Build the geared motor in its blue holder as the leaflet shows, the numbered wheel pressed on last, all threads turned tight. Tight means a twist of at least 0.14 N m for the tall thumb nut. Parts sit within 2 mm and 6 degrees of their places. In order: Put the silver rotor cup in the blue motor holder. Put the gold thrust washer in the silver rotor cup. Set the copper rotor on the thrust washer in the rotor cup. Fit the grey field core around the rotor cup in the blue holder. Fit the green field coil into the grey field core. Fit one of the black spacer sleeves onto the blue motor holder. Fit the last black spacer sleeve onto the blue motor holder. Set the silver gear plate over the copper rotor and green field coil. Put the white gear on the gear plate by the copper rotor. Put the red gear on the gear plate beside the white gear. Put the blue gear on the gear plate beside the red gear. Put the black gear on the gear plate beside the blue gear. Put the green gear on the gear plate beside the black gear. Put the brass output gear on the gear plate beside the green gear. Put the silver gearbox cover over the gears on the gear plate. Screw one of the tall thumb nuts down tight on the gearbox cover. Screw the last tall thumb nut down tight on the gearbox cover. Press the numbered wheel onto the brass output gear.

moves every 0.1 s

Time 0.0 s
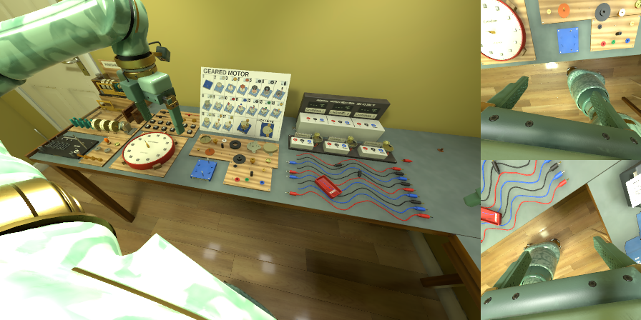C548 R631578283500600499587500451110e629538213 L449564340500600500587500451110e386527309

hold
B501499501
B505497503
R500500500 B510494507
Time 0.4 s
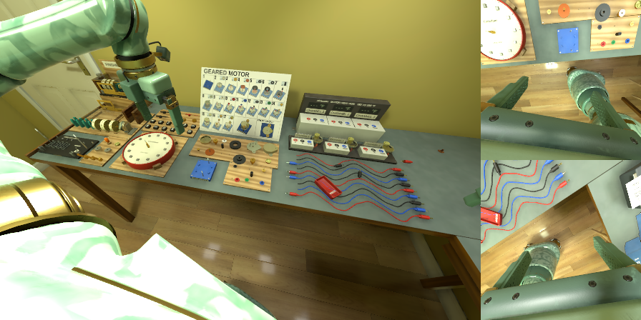C548 R632577283500600499587499451110e629538213 L449564341500600500587500451110e386527309

L501500500 B515492511
B519489514
B523487516
B525486518
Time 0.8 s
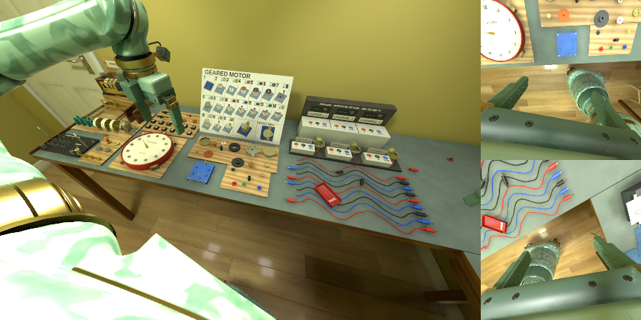C548 R631578283500600499587500451110e628538212 L449564340500600500587500451110e386527309

B527485519
B527484520
B527485519
B525486518
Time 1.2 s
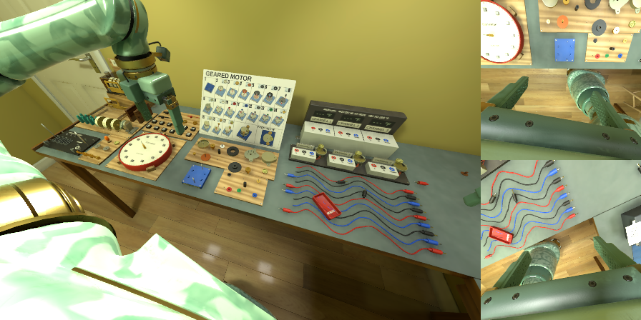C548 R631578283500600499587500451110e628538212 L449564340500600500587500451110e385527308

B523487516
B520489514
B516491511
B511494508
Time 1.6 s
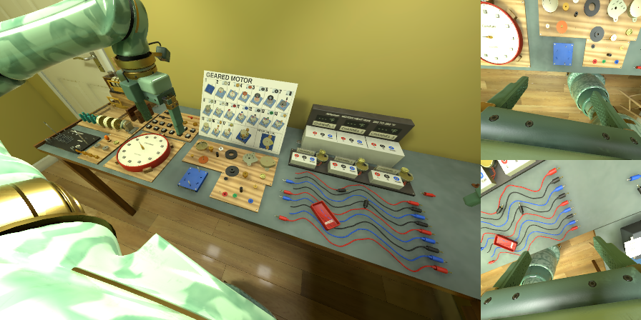C548 R631578283500600499587500451110e628538212 L449564340500600500587500451110e386527308

B505497504
hold
hold
hold
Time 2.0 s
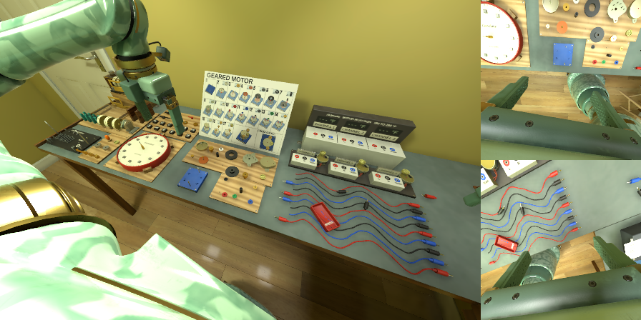C548 R631578283500600499587500451110e630538213 L449564340500600500587500451110e386527309

hold
hold
R500499499
hold
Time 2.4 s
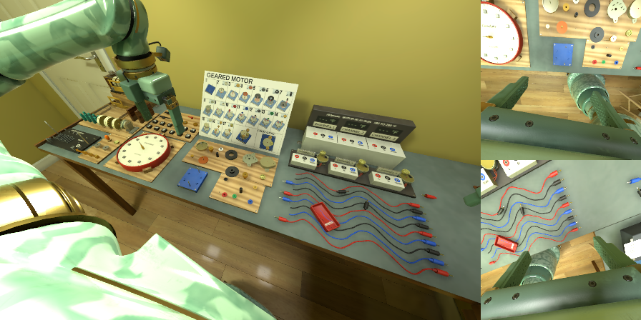C548 R632578283500600499587500451110e629538213 L449564340500600500587500451110e386527309

hold
L500500500500500500461
L500504503500499500500
L501509508500498500500
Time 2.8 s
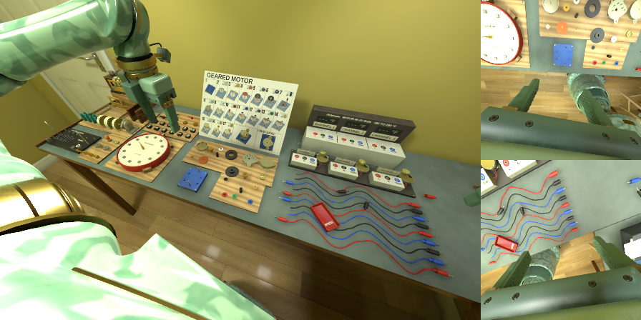C548 R632578283500600499587500451110e629538213 L449565341500600500588500452071e386527309

L502517516500495500500
L502525524500493500500e506505509
L503533530500491500500e508505511
L503537533500490500500e510505513
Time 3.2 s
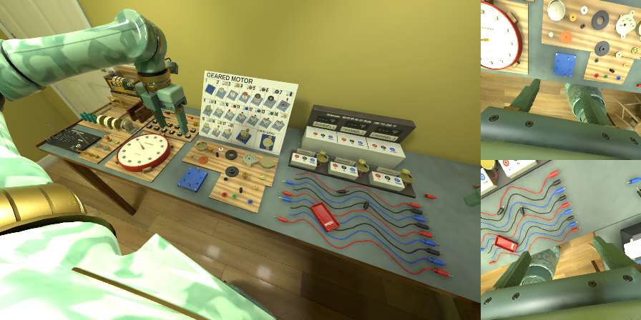C548 R632578283500600499587499451110e629538213 L450576352500600499592500461071e389528312

L504538535501489500500e514501515
L504539536501489500500
L504539536501489499500
L504539535501489499500
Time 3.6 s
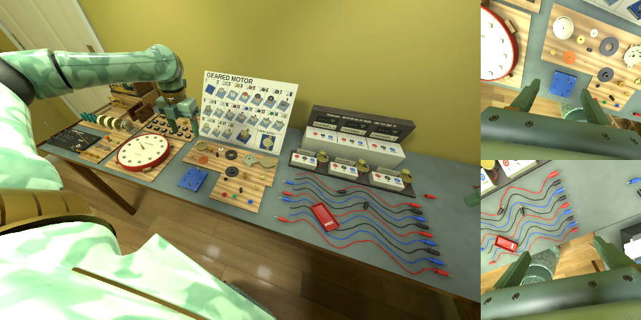C548 R632578283500600499587499451110e629538213 L452593366500600499597500476071e396528319

L504538536501489500500
L504538536501489500500
L504538536502489499500
L504538535502490499500
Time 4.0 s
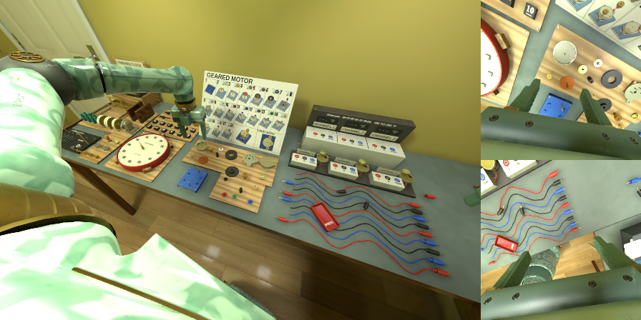C548 R632578283500600499587499451110e629538213 L453609381500600500600500491071e407531327

L504535532501491500500
L503531527501492500500
L502524518501494500500
L501516508
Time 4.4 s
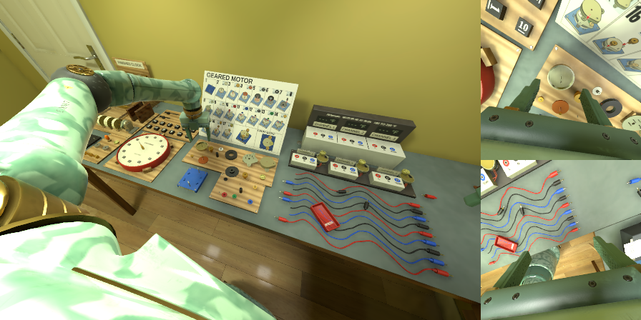C548 R632578283500600499587499451110e629538213 L454621390500600499600500501071e418538333

L501507502
L500502500
hold
hold
L499503501501505500500
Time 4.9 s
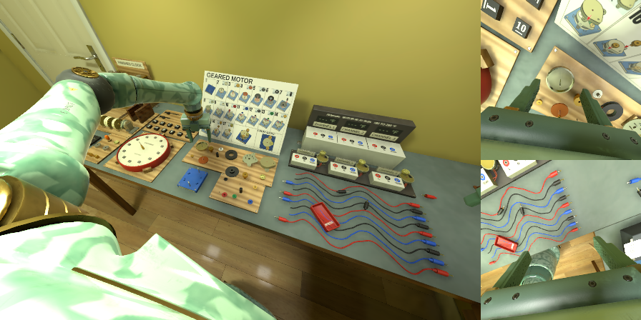C548 R632578283500600499587500451110e629538213 L455622391500600500600500501071e419539334

L499508501501509500500
L499515501500512500500
L499519501500511500500
L500515500500507500500
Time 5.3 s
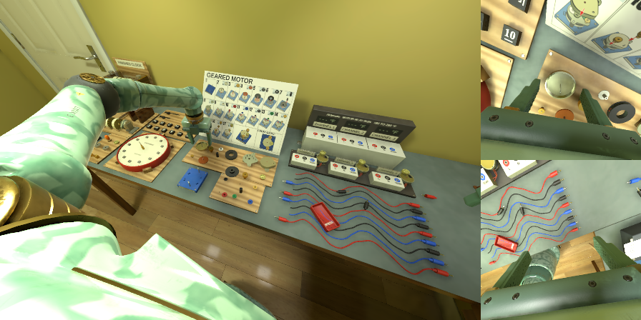C548 R632578283500600499587500451110e629538213 L454628391500600500599500486071e421543334

L500509500
hold
L500502500
hold
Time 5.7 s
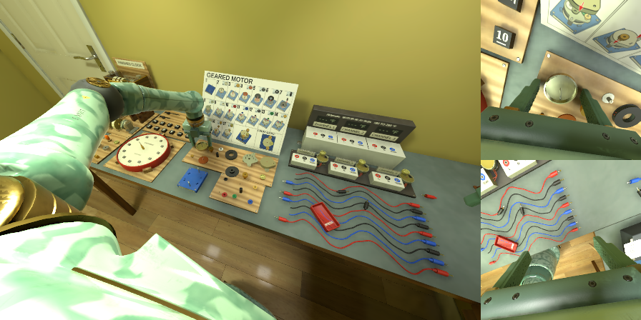C548 R632578283500600499587500451110e629538213 L454630391500600500599500484071e422544334

L500500499500500500460
L500499499500500500460
L499499499500500500460
L499499500500500500490
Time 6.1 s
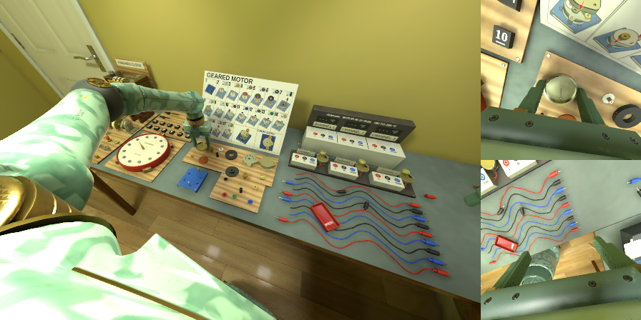C548 R632578283500600499587500451110e629538213 L454631391500600500599500484055e422544334

L500499500500500500490
L500499500500500500490
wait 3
L500500499
hold
hold
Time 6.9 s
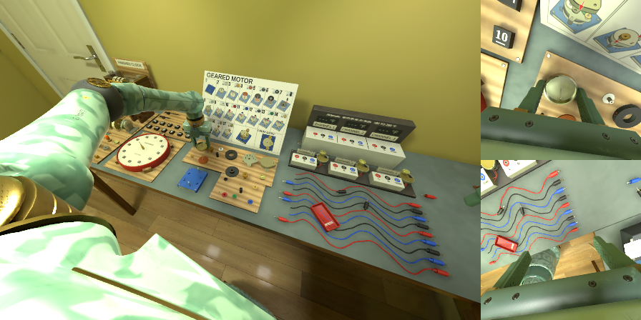C548 R632578283500600499587500451110e629538213 L454631391500600500599500484055e422544334

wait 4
L499499499
hold
hold
L500499500
L500498500
L500494500
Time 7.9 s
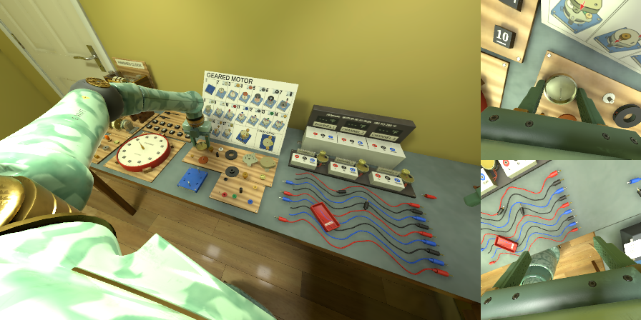C548 R632578283500600499587500451110e629538213 L454630391500600500599500484055e422544334

L500487498
L499478491500501500500
L499472482500502500500
L498475468500504500500
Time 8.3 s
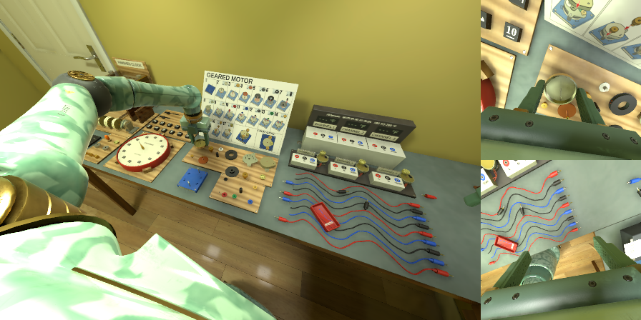C548 R632578283500600499587500451110e629538213 L454623388500600501599501483055e416539332

L498482455500505500500
L497491447499506500500
L497497445499506500500
L497500445499506500500e472499480
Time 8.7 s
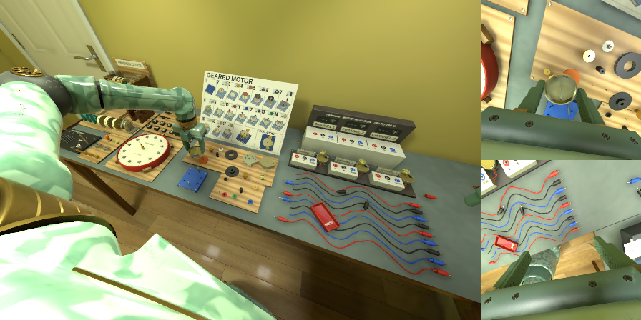C548 R632578283500600499587500451110e629538213 L453618368500600501597501475055e401537324

L498501446499506500500
L499501451499505500500
L498504458499505500500
L498512473
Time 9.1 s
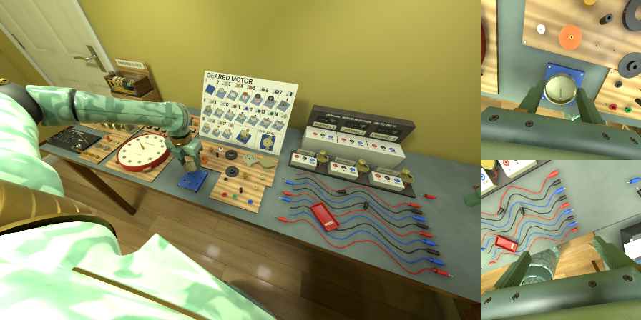C548 R632578283500600499587500451110e629538213 L453619349500600501595501468055e393538317

L499519486
L500520495
L500515498
L500508499
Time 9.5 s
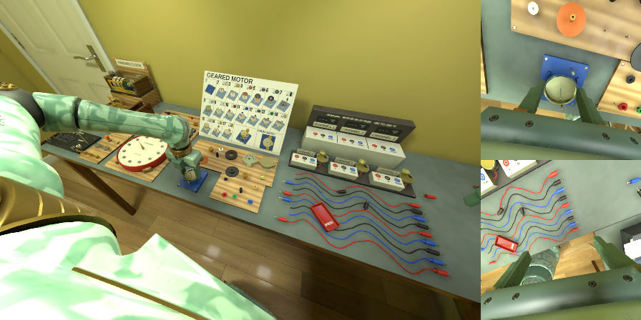C548 R632578283500600499587500451110e629538213 L452626345500600500594500467055e393539317

hold
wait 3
L500500500
L500501501
L500502501
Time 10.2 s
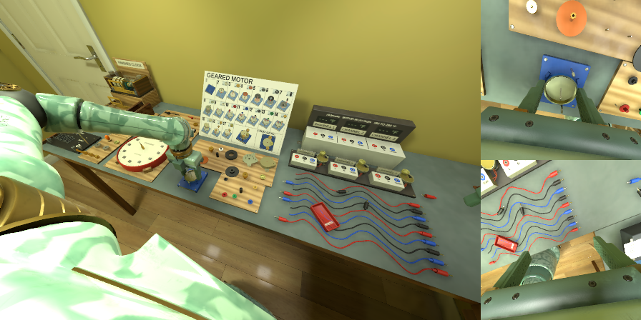C548 R632578283500600499587500451110e629538213 L453627345500600500594500467055e394540318

L500503500
L500504499
L500504499
L500504500
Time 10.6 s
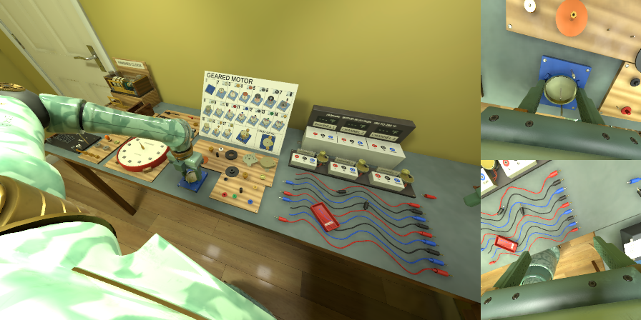C548 R632578283500600499587500451110e629538213 L453629345500600500594500467055e394540318

hold
L500501500
hold
hold
L499500500500500500510
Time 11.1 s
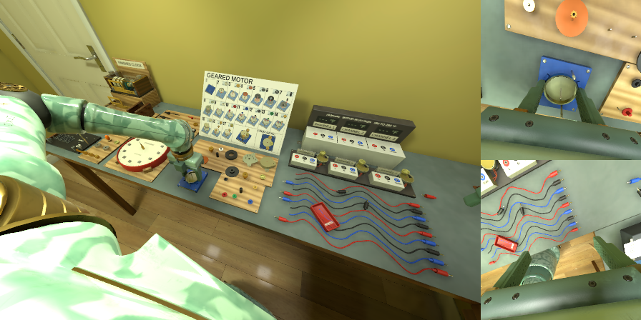C548 R632578283500600499587500451110e629538213 L453629345500600500594500467055e394540319

L499500500500501500506
hold
L500500499
L500497499
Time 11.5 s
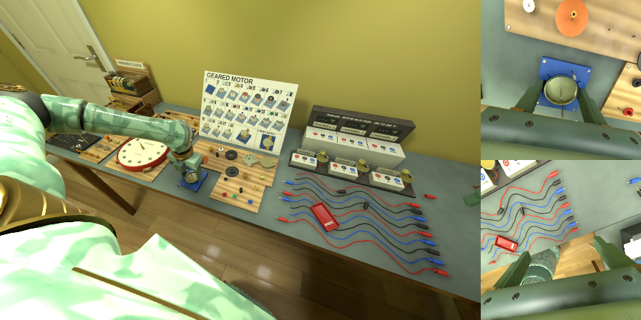C548 R632578283500600499587500451110e629538213 L452629345500600500594500466061e394540318

L500490499
L499482507
L496476518
L493478533
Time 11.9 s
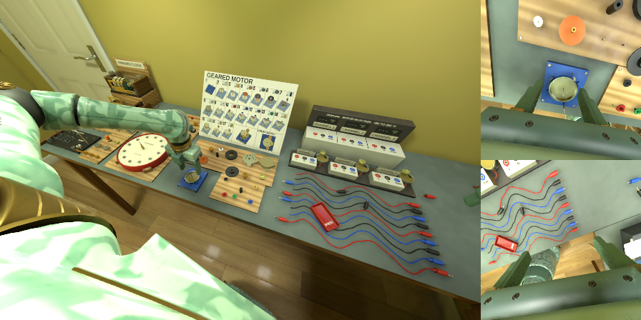C548 R632578283500600499587500451110e629538213 L451622350500600501594500466061e393539317

L490488545
L489500550500500500466
L489508548
L491510539
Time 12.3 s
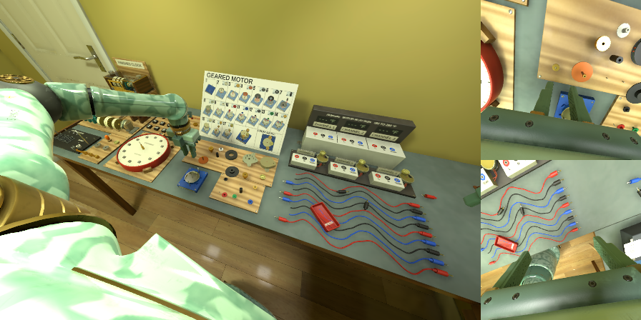C548 R632578283500600499587500451110e629538213 L447622370500600500594500466027e399538322

L494509526
L497507514
hold
hold
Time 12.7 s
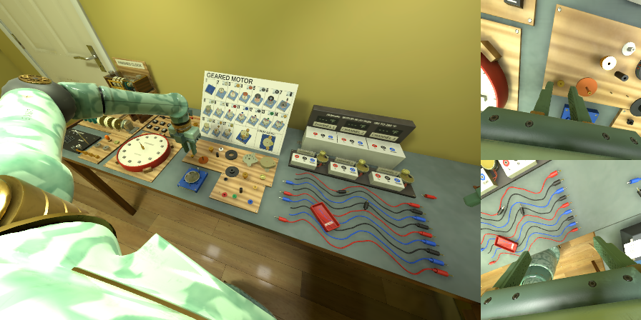C548 R632578283500600499587500451110e629538213 L446624375500600500594500466027e403540325

hold
L499505499
L499511499
L499514500
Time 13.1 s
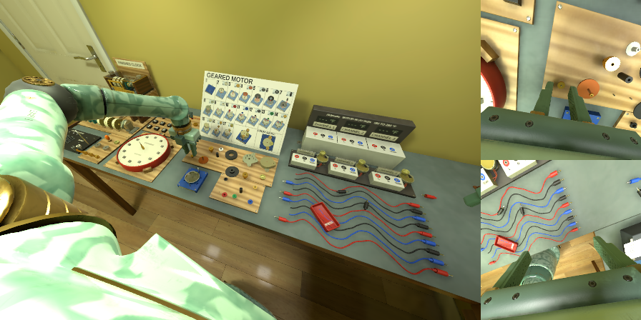C548 R632578283500600499587500451110e629538213 L446627375500600500594500466027e403540325

L500512500
L500508499
hold
L500501500
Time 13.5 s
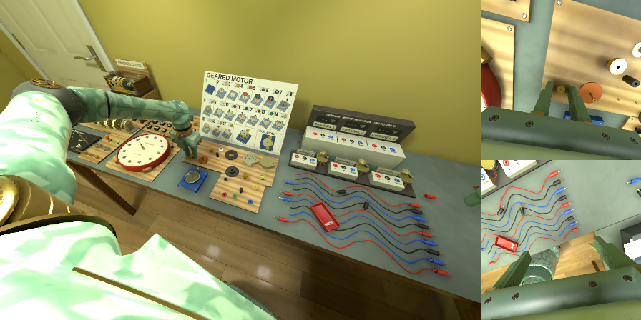C548 R632578283500600499587500451110e629538213 L446630375500600500594500466027e404542326

L500500500
L500500500500500500472
hold
hold
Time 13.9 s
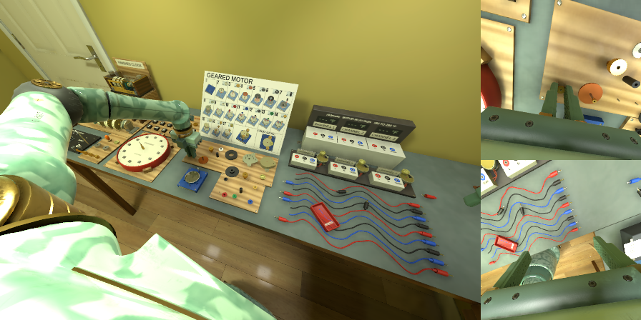C548 R632578283500600499587500451110e629538213 L446631375500600500594500466013e404542326

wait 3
L500493499
L500485497
L502476487
L505473474
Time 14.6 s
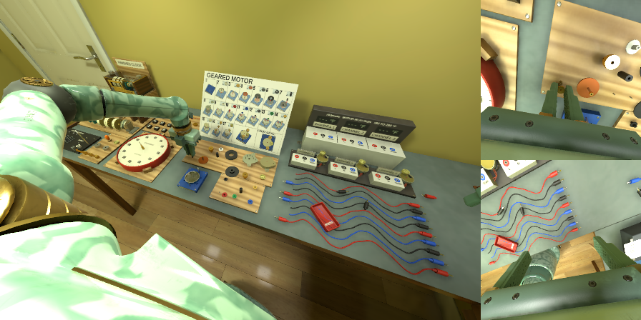C548 R632578283500600499587500451110e629538213 L446625373500600501594500466013e401540324

L509480459
L511490450
L511497448
L510500452
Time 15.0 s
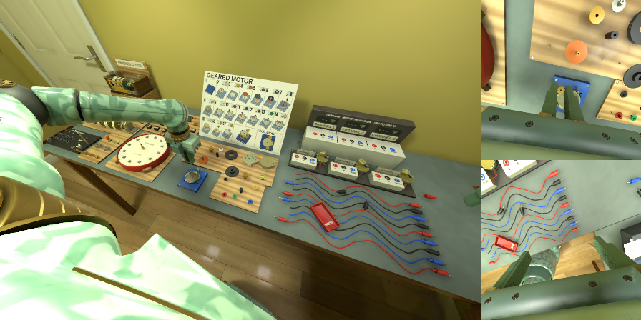C548 R632578283500600499587500451110e629538213 L450620355500600501594501466013e393539318

L507504466
L504506480
L502505491
hold
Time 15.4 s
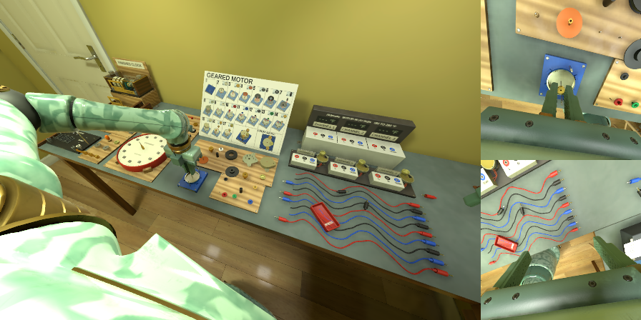C548 R632578283500600499587500451110e629538213 L453621345500600501594500466013e392540316

hold
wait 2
L500501500
L499502500
L499503499
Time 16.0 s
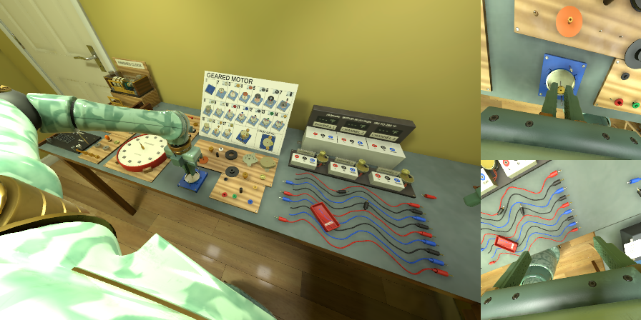C548 R632578283500600499587500451110e629538213 L453622345500600500594500466013e392540316

L500504499
L500505500
L500505500
L500505500
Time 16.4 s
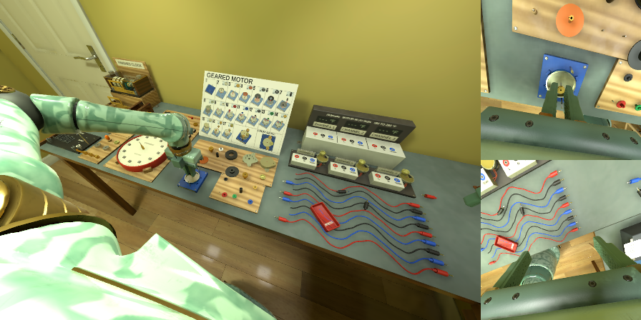C548 R632578283500600499587500451110e629538213 L453624345500600500594500466013e392540317

L500505500
L500505500
L500504500
L500504499
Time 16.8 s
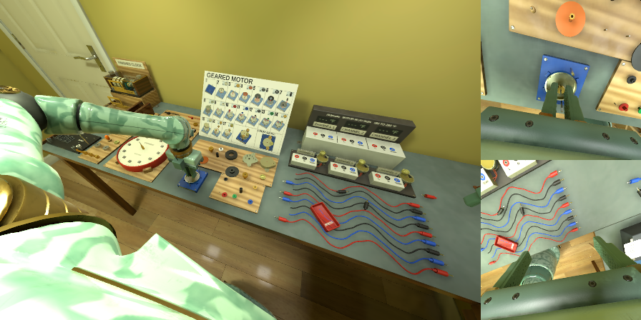C548 R632578283500600499587500451110e629538213 L453626345500600500594500466013e393541317

L500505499
L500505500
L500505500
L499504500
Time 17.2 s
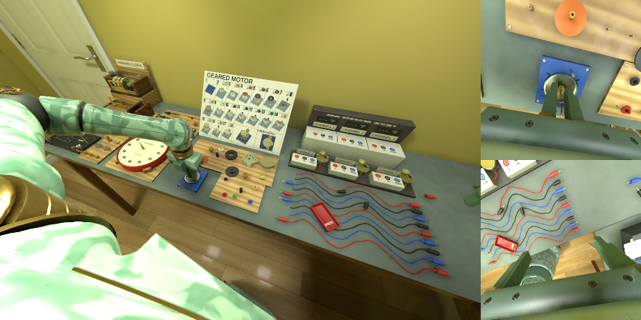C548 R632578283500600499587500451110e629538213 L453629345500600500594500466013e394541318

L499504500
L500505500
L500504499
hold
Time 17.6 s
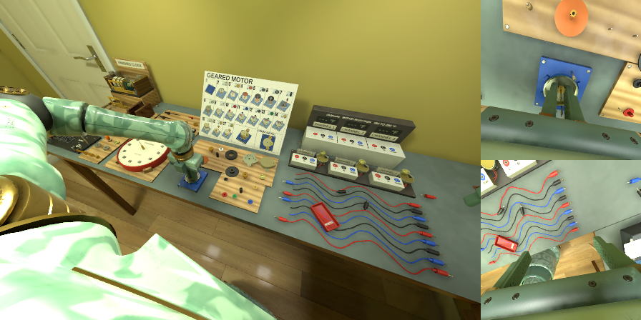C548 R632578283500600499587500451110e629538213 L453630345500600501594500466012e394542318

L500500499
hold
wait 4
L499500500500500500510
L499500499500500500506
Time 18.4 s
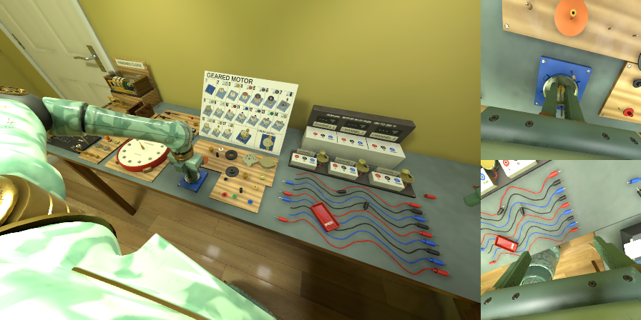C548 R632578283500600499587500451110e629538213 L453630345500600500594500466021e394542318

hold
hold
L500497500
L500491500
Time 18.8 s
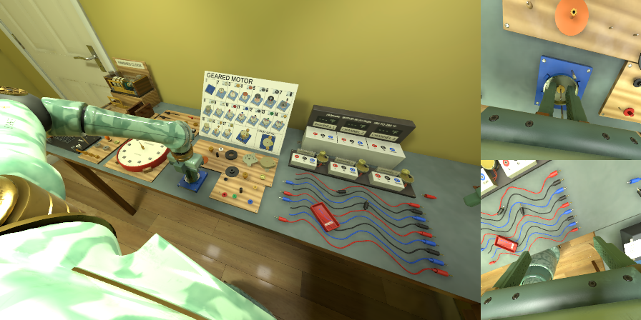C548 R632578283500600499587500451110e629538213 L453630345500600500594500466019e394542318

L501483505
L503475513
L506476525
L510486539
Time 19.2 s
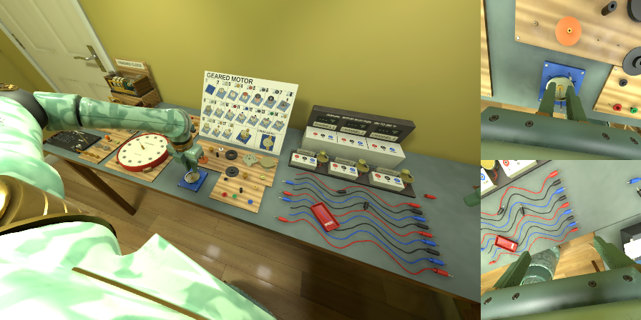C548 R632578283500600499587500451110e629538213 L454621350500600501594500466019e394540318

L511498546500500501503
L511507544
L509510534501500500500
L506509522
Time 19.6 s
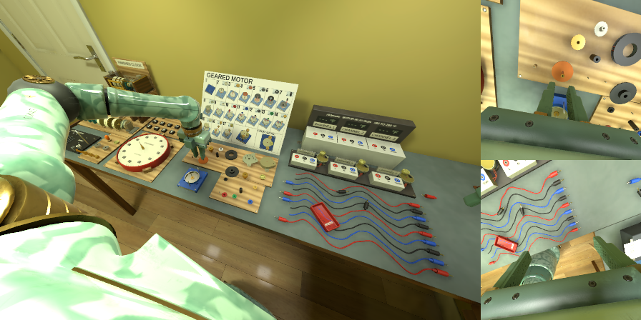C548 R632578283500600499587499451110e629538213 L458623367499600500594501466022e405540326

L502506511
L500503504
hold
hold
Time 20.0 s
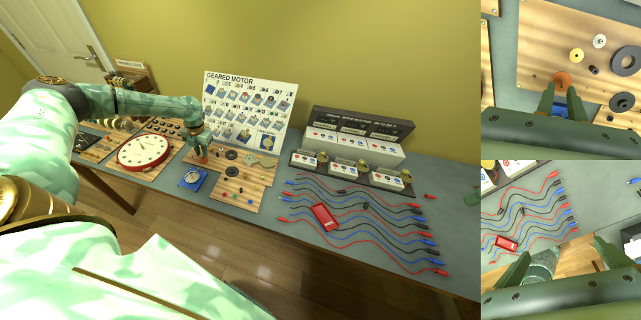C548 R632578283500600499587500451110e629538213 L459624371500600501594501466022e407541328

hold
L500504499
L500508499
L500510499
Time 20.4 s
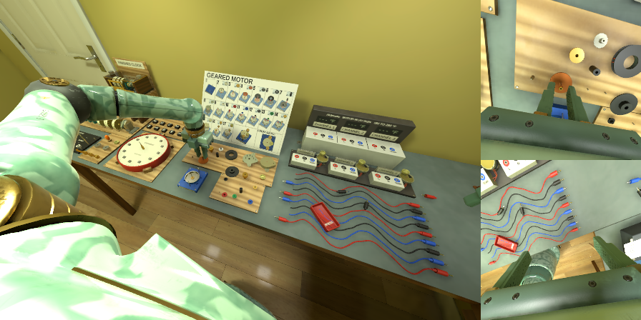C548 R632578283500600499587500451110e629538213 L459627370500600501594501466022e408542328

L500508500
L500505500
L499502500
hold
